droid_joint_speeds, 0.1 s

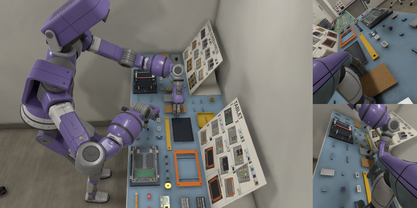R joints 82 59 -77 121 72 -50 0, 416 -110 122, -1 1 -100, 49 87 0, 36, tips 15 11 112, 15 82 114, 6 43 74, -10 40 66. L joints 70 13 -37 49 71 -78 -77, 563 69 15, 0 0 -100, -1 100 0, 57, tips 15 -11 124, 23 -82 126, 6 -83 125, -10 -40 66. Torso joints 476. Base. Camera 429 -907 1112, 2 68 -74, 100 -2 0

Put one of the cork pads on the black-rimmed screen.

[0.00, 0.00, 0.00, 0.00, 0.00, 0.00, 0.00, 0.62, 0.000, 0.000, 0.000, 0.000, 0.000, 0.000, 0.000, 0.000, 0.000, 0.000, 0.000, 0.000, 0.00, 0.00, 0.00, 0.00, 0.00, 0.00, 0.00, 0.57, 0.005, -0.039, 0.000, 0.000, 0.020, 0.000, 0.000, 0.000, 0.000, 0.000, -0.008, -0.010, 0.000, 0.000, 0.000, 0.00]
